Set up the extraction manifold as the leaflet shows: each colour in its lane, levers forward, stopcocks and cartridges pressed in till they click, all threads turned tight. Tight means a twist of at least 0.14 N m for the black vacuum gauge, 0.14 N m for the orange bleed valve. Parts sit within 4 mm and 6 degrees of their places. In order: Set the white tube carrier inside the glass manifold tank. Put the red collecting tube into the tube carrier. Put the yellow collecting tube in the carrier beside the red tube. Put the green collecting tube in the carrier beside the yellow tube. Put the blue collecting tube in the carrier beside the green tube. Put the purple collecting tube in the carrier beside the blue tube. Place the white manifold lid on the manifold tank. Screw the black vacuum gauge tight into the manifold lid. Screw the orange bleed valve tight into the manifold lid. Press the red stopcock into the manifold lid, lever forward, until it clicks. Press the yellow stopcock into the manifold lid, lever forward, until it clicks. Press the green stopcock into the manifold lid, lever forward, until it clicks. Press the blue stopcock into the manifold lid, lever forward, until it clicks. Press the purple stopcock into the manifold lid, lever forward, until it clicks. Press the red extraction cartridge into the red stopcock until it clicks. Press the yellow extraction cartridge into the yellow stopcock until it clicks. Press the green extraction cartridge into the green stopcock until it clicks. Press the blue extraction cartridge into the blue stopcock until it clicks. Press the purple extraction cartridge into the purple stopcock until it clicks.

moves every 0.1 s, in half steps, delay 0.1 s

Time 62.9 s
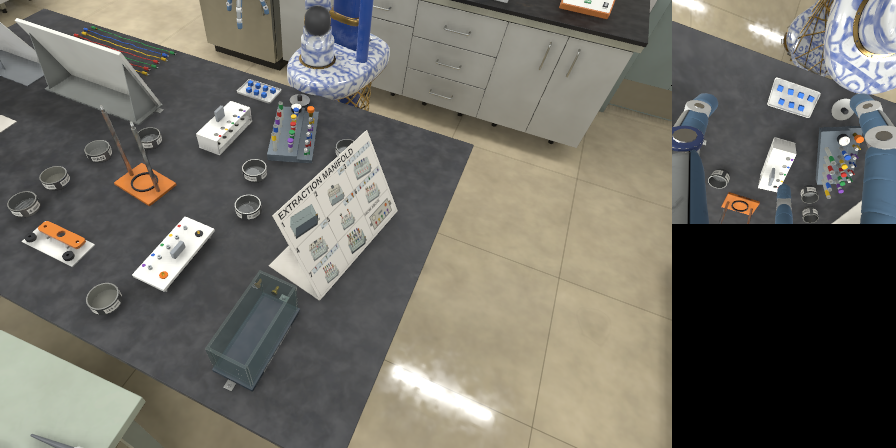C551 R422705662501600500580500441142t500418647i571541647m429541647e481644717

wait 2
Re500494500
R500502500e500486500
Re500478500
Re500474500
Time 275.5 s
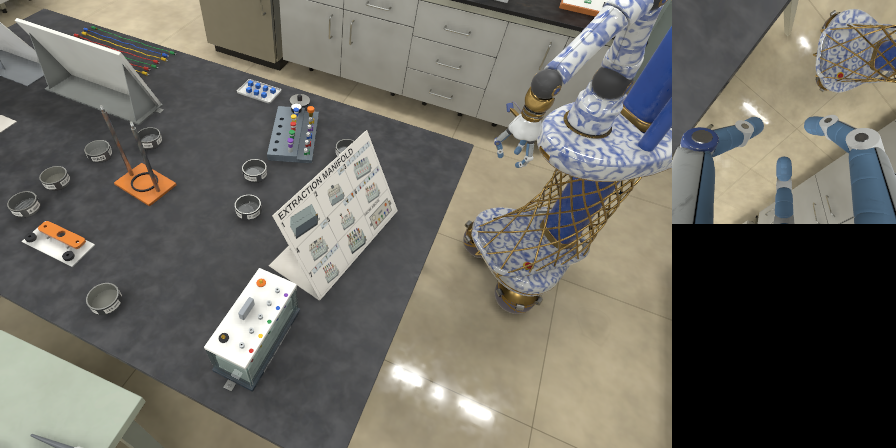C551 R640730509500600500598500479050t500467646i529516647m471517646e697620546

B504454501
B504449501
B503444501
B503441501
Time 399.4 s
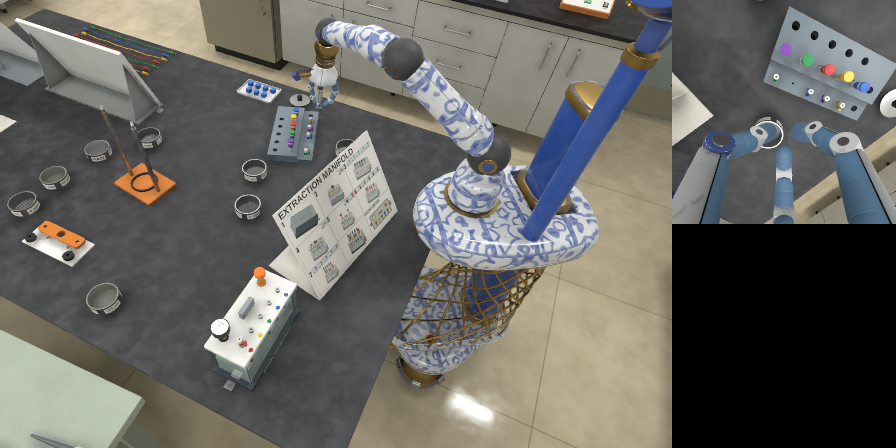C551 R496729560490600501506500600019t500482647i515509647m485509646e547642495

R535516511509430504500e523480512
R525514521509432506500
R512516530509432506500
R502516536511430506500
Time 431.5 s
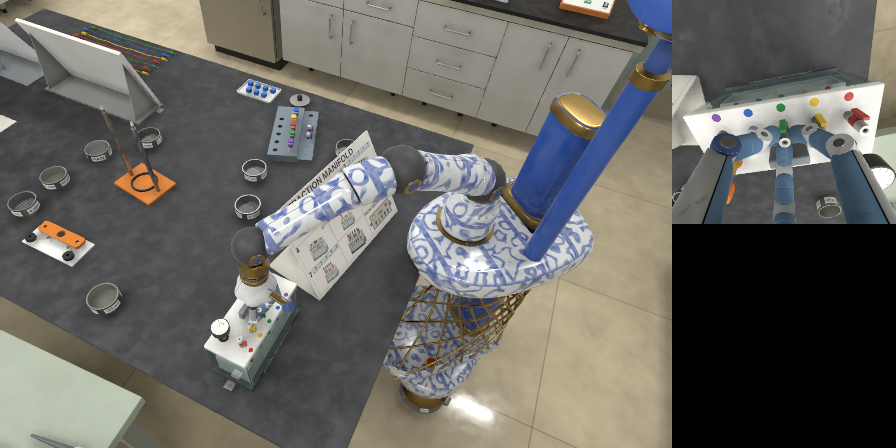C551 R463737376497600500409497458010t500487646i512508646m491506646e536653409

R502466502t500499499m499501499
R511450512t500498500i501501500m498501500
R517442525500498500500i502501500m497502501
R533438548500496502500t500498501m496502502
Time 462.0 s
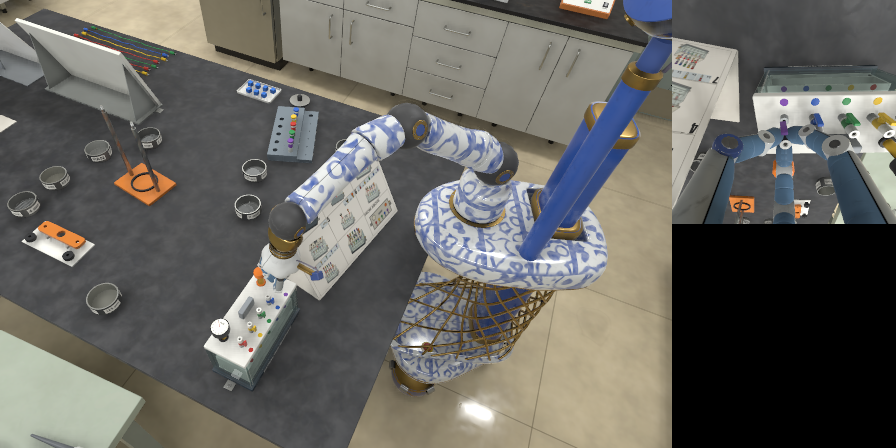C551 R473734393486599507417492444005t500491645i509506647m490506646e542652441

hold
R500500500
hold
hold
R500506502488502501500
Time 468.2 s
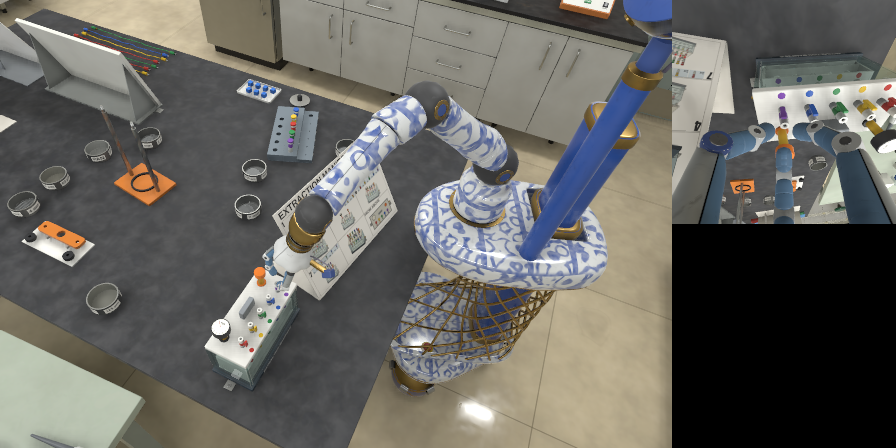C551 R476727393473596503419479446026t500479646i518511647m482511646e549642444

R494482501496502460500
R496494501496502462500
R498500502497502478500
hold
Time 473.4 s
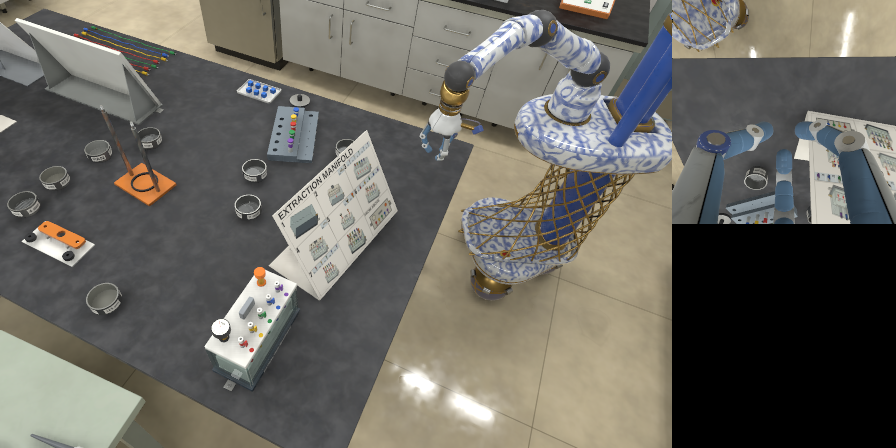C551 R581724509500600500417500444028t500478646i519511647m481511646e644653561

B514429501
B514430502
B514431502
B514433501
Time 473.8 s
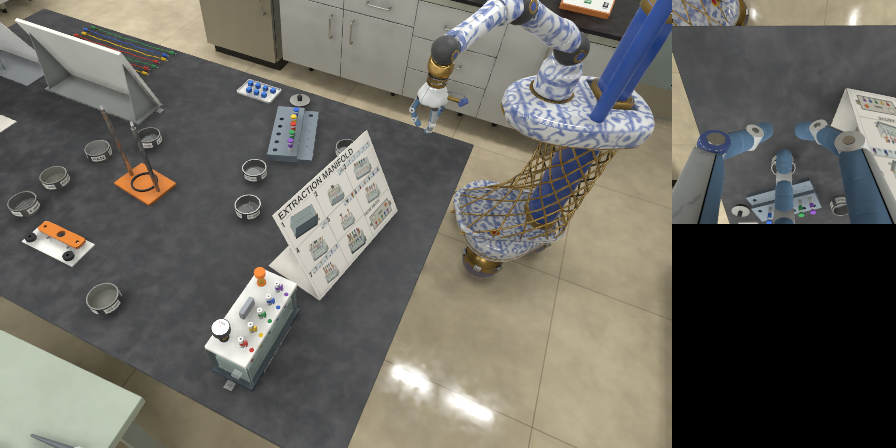C551 R576724539500600500418500443028t500478646i519511647m481511646e639653591

B513437502
B512441502
B511445501
B510450501
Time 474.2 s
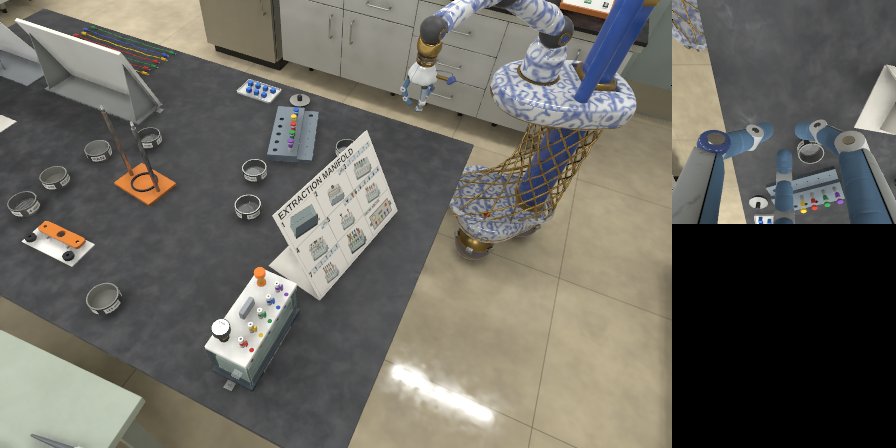C551 R572724564500600500418500443028t500478646i519511647m481511646e634653617

B509456501
B508462501
B506469501
B505476501
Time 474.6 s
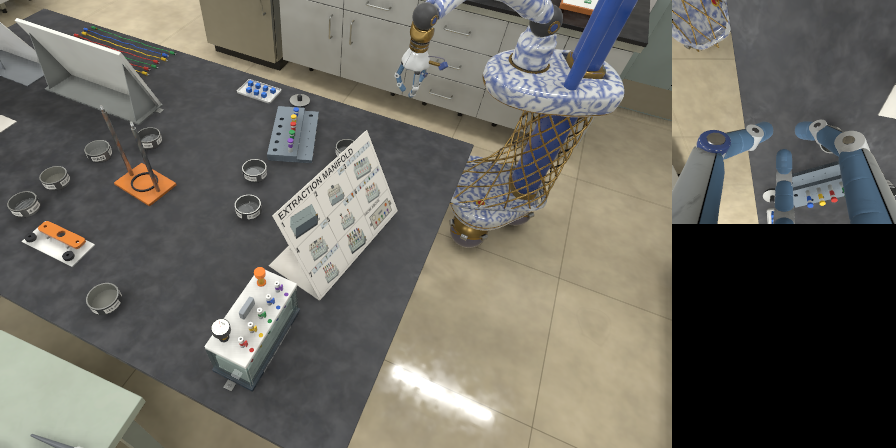C551 R569724581500600500418500443028t500478646i519511647m481511646e631653633

B504484500
B502491500
hold
B503499501
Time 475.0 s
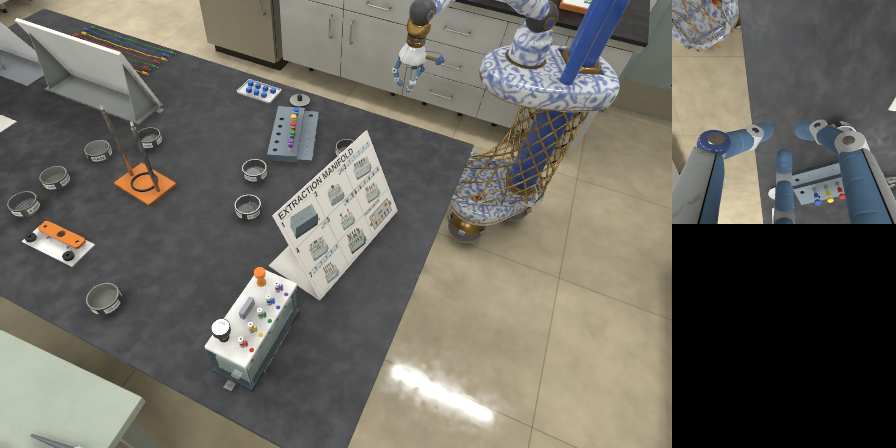C551 R568724585500600500418500443028t500478646i519511647m481511646e630653638

B507499502
B511498503
B514497504
B518496505
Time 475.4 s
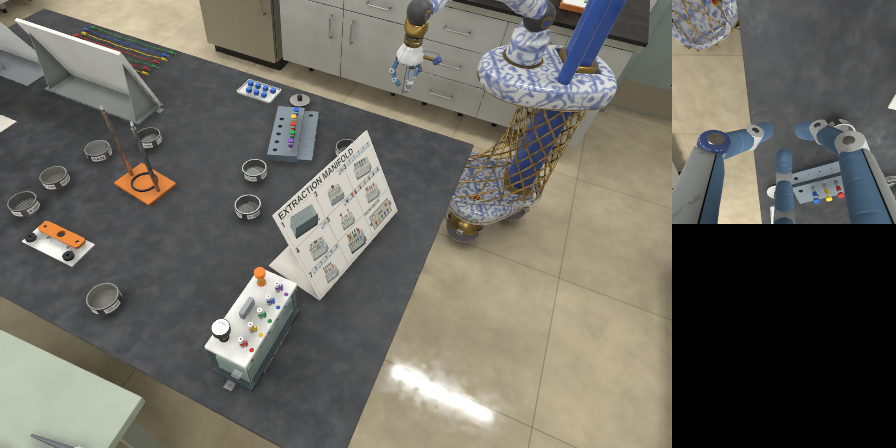C551 R565724585500600500419500442028t500478646i519511647m481511646e626653638

B522496506
B525495506
B528494507
B531493509
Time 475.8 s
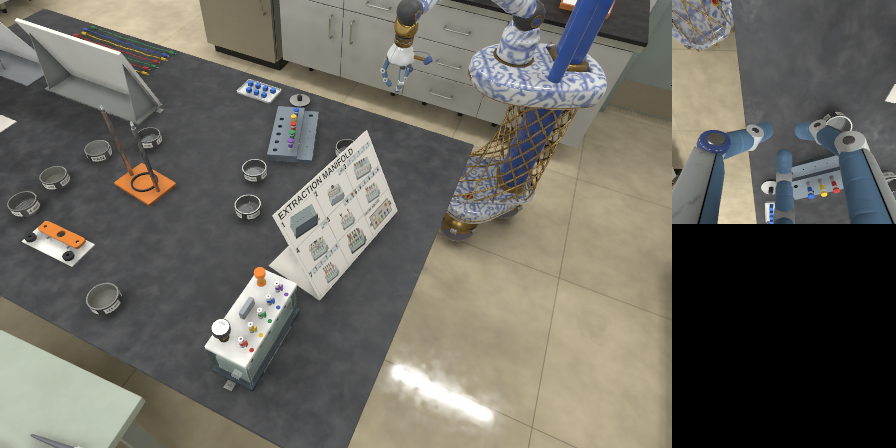C551 R556724584500600500420500440028t500478646i519511647m481511646e616653639

B534493510
B537493510
B539492510
B540491511
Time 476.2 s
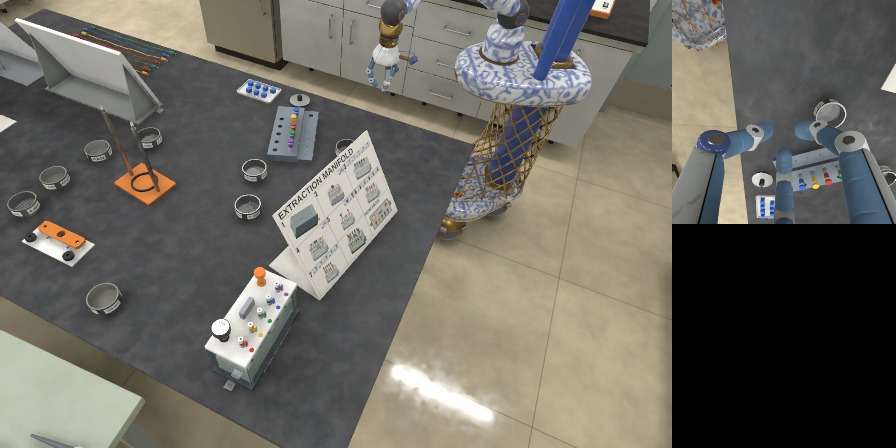C551 R543724583500600500421500438028t500478646i519511647m481511646e601653639

B542491511
B544491512
B545491512
B545491512
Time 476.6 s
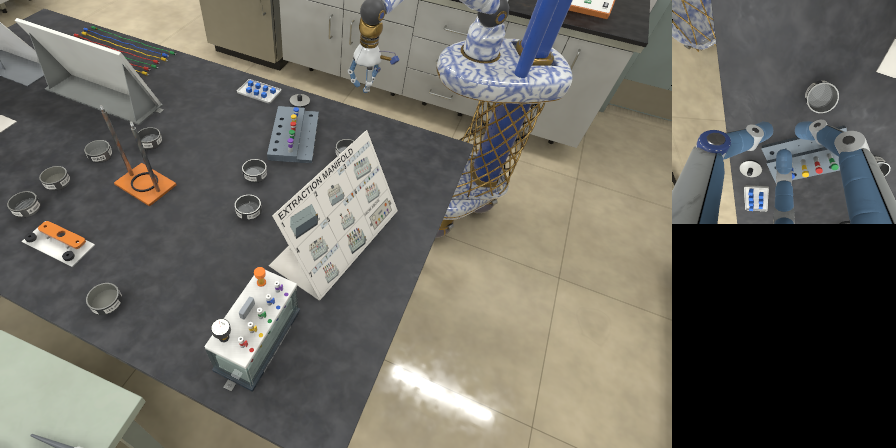C551 R527724581500600500424500435028t500478646i519511647m481511646e584653640

B545491512
B545491513
B545491512
B545491512
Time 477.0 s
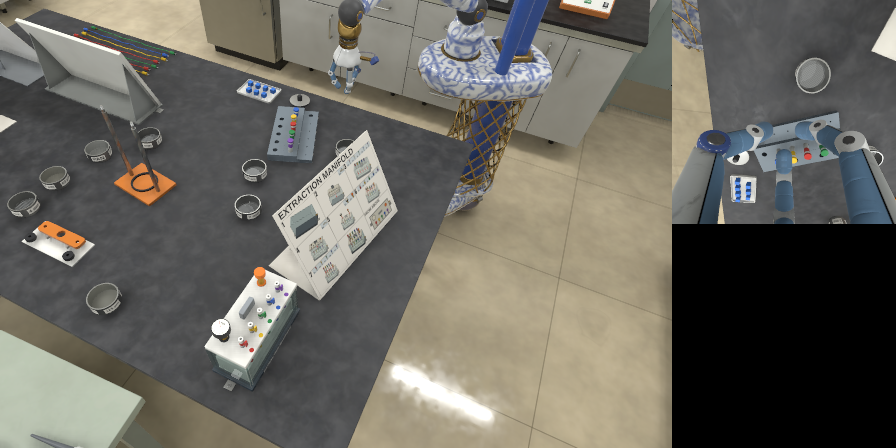C551 R511724579500600500426500433028t500478646i519511647m481511646e565653639

B544491512
B542491511
B540491511
B538492511
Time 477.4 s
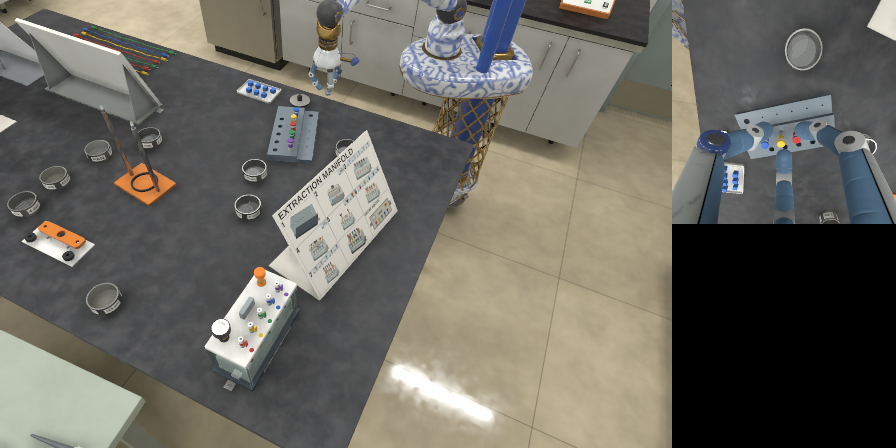C551 R495724576500600500429500430028t500478646i519511647m481511646e548653638

B536493510
B534493509
B531493508
B528494507
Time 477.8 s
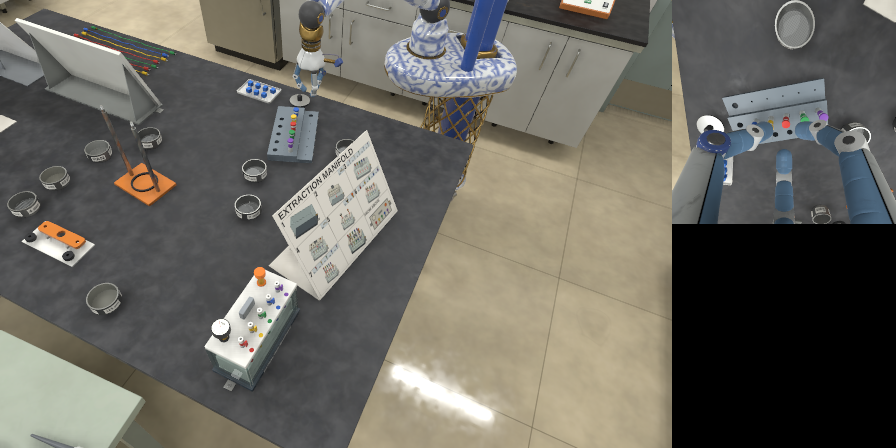C551 R483724573500600500431500428028t500478646i519511647m481511646e534653637

B525495507
B521496506
B517496505
B514497504
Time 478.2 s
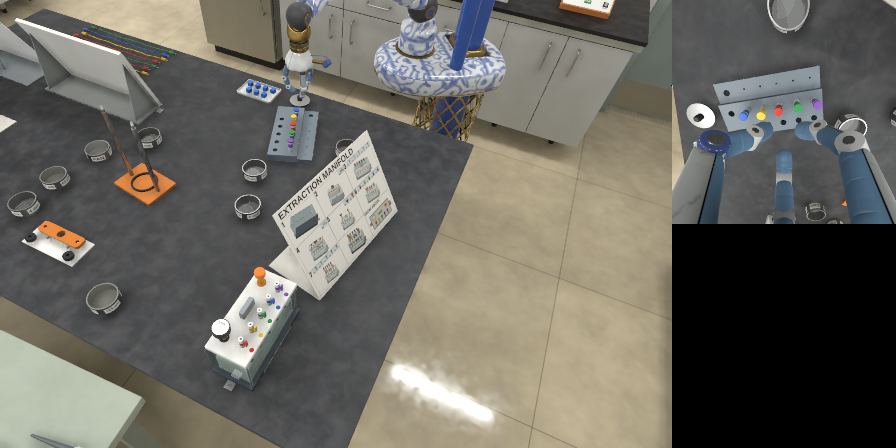C551 R476724571500600500432500427028t500478646i519511647m481511646e525653636

B511498503
B507499501
hold
hold
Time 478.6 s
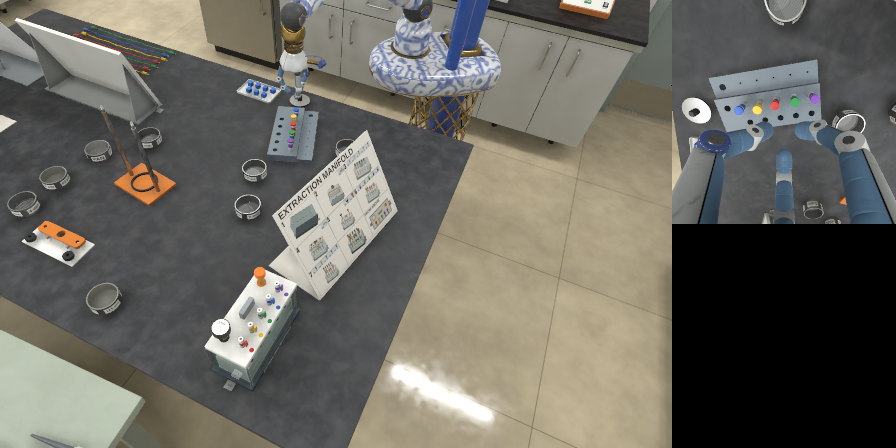C551 R473724571500600500432500427028t500478646i519511647m481511646e522653635

hold
hold
R497516505500496500500
R494536509500494500500
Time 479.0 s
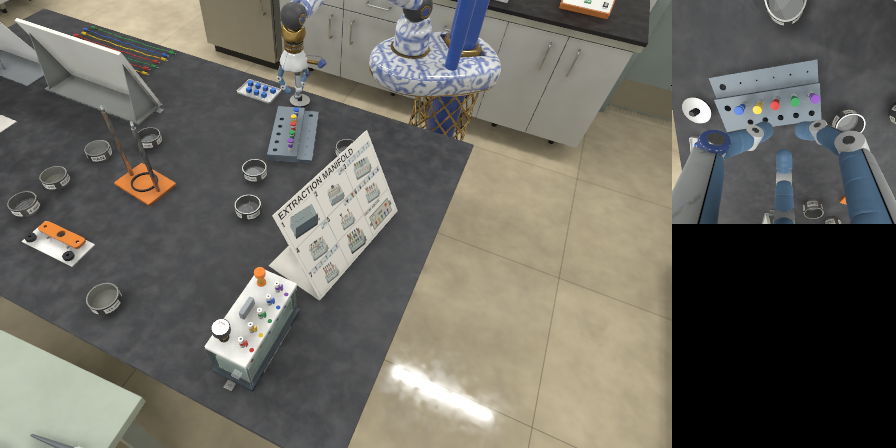C551 R473725571500600500433500426028t500478646i519511647m481511646e522654636

R488560513500490500500
R487578515500486500500
R485586517500484500500
R487584517500486500500
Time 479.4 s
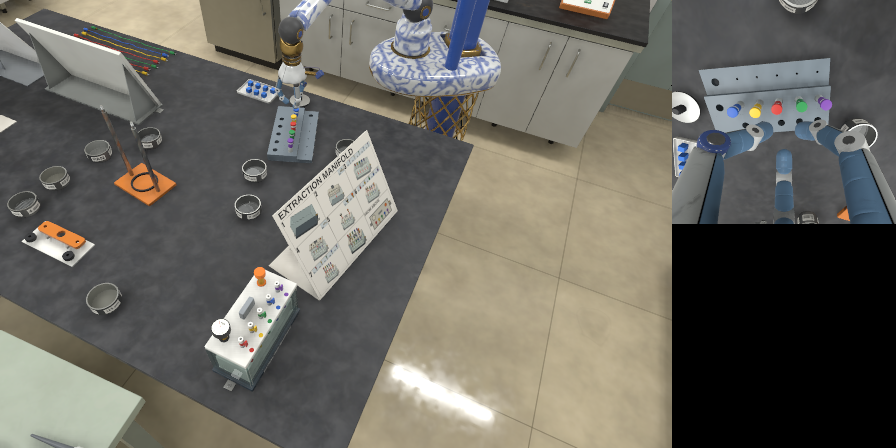C551 R470741574501600500440501420028t500478646i519511647m481511646e518658637

R492568512500490500500
R495548507
R498524502
hold
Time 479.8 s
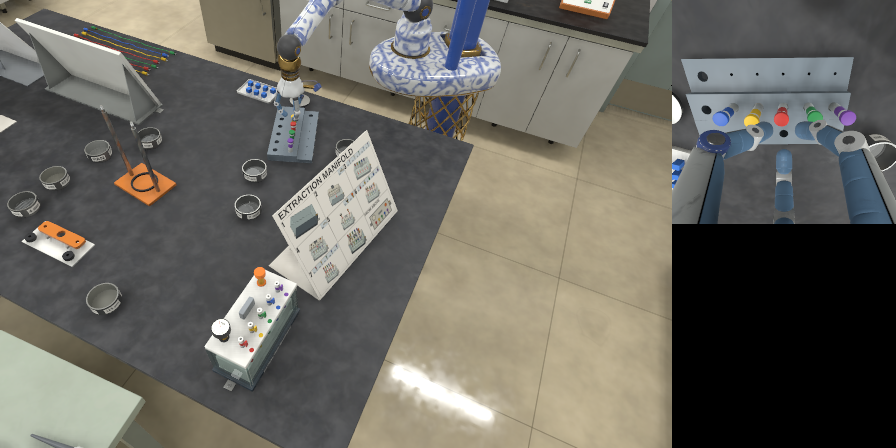C551 R469752576501600500444501417028t500478646i519511647m481511646e516662637

hold
hold
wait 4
R502516502500498500500
R505530503
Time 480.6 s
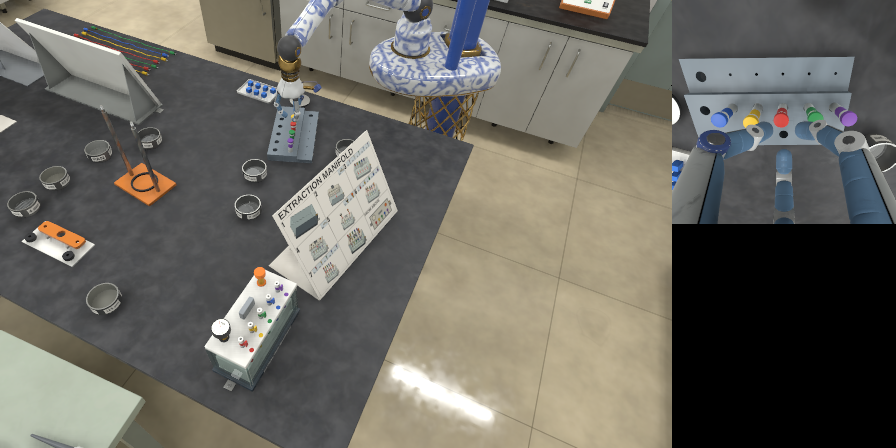C551 R469752576500600500444501417028t500478646i519511647m481511646e516662637

R503536504
R500536502
R500530500
R500518500
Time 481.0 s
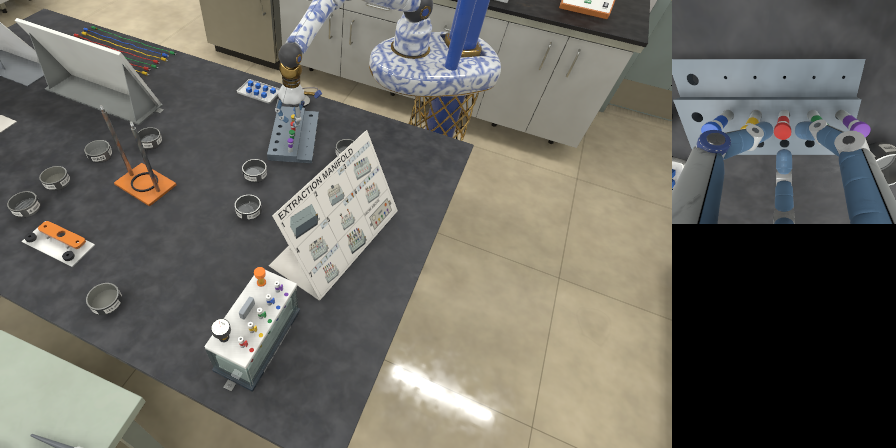C551 R470760576501600501444501417028t500478646i519511647m481511646e515665636

R500508500
hold
hold
R502500500t500503500i498498500m502499500
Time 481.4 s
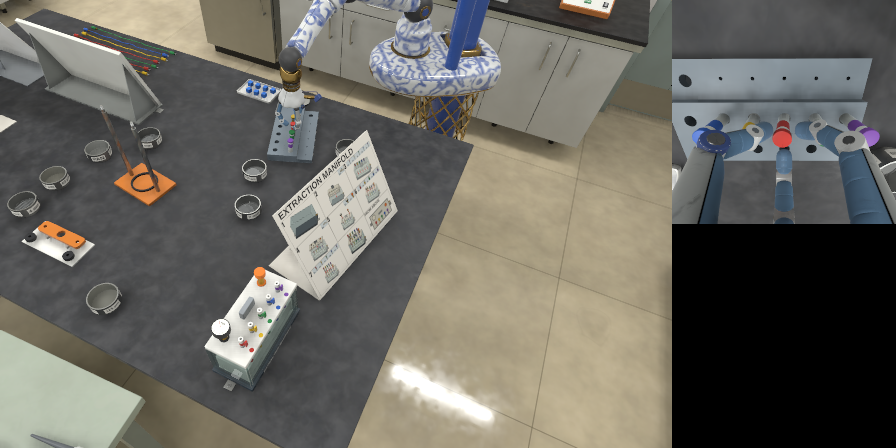C551 R470762576501600501444501417028t500478646i519511647m481511646e514666636

Rt500505500i496497500m504498500
Rt500505500i496497500
Rt500505500i495497500m504498500
Rt500505500i495497500m504497500
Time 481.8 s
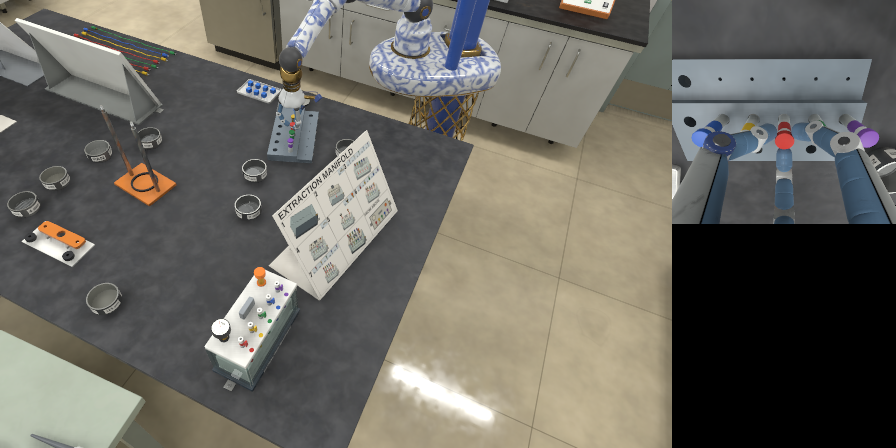C551 R470762576500600500444501417019t500484647i515508647m484510647e515666636

Rt500501500i498499500m501499500
Rt500506496i491495494m508495495
Rt500513493i483490489m516491490
Rt500517490i479488485m521488486
